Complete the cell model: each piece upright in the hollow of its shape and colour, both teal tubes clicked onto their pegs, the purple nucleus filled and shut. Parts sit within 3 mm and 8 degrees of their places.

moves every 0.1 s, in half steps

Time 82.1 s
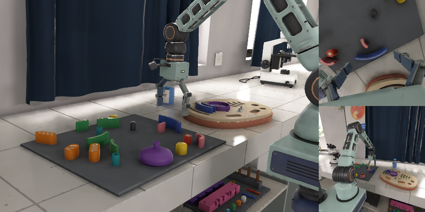C514 R514581544500600500441500581138e567463494

R493530493
R498520498
R500512500
hold
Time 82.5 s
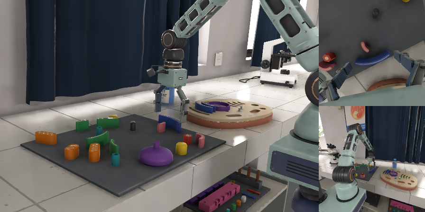C514 R513586543500600500441500581138e565464495

hold
hold
R502508500500498500500
R502518500
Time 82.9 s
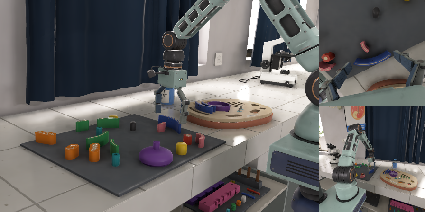C514 R514587543500600500440500580138e565465495

R502522500
R500520500
R500514500
R500508500500500500483
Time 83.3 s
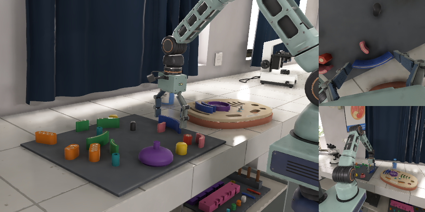C514 R514591543500600500440500580138e563466496

R500504500
hold
hold
hold
